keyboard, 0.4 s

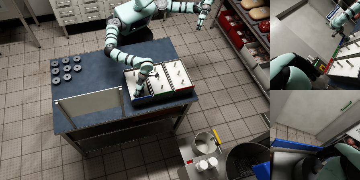R 34 1135 640, 0 100 0, -51 0 -86, 64, tips 13 1 104, 18 77 106, 3 78 105. L 438 959 1050, -13 90 -41, 29 44 85, 24, tips 12 -21 105, 18 -57 105, 4 -57 105. Base. Camera 2075, 0 87 50, 100 0 0

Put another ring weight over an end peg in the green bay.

R> a1 r12 w1 x1
